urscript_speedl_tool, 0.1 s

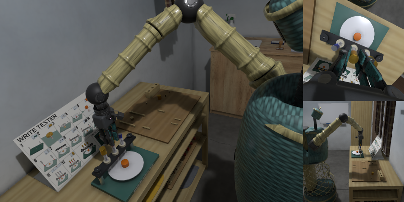R -261 607 703, -1 100 0, -43 0 -90, 23. Base. Camera 794, -7 53 85, 99 13 0

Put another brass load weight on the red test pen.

speedl(in_tool([0.002, 0.002, 0.016, 0.00, 0.00, 0.00]), a=5)
rq_move(255)
set_base([0.000, 0.000, 0.00])
